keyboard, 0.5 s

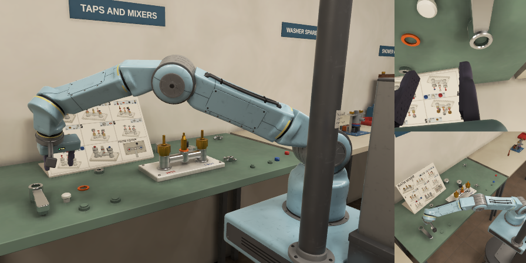R -416 284 838, -24 92 31, -78 0 -62, 52. Base. Camera 397, 0 21 98, 100 -1 0

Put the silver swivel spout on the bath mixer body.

> a34 f12 s27 i1 q17 j2
